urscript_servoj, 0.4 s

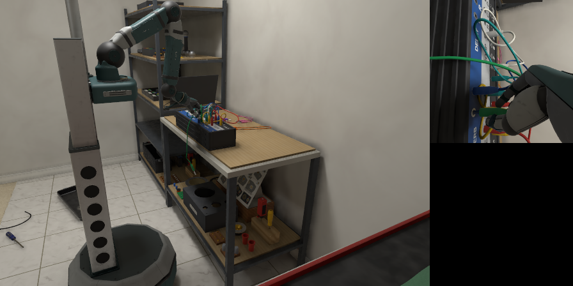R joints -9 52 139 -68 -45, 492 53 936, 49 -35 -79, 72 68 14, 8, tips 16 30 125, 15 63 125, 6 44 76. Torso joints 785. Base. Camera -73 -1338 1339, 40 85 -35, 91 -42 0
servoj([-0.1528, 0.9020, 2.4295, -1.1815, -0.7835])
rq_move(233)
set_thumb([0.016, 0.030, 0.125])
set_index([0.015, 0.063, 0.125])
set_middle([0.006, 0.044, 0.076])
set_torso([0.785])
set_base([0.000, 0.000, 0.0000])

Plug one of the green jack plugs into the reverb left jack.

servoj([-0.1482, 0.7746, 2.4615, -1.0330, -0.8053])
rq_move(234)
set_thumb([0.015, 0.031, 0.125])
set_middle([0.006, 0.044, 0.075])
set_base([0.000, 0.000, 0.0004])
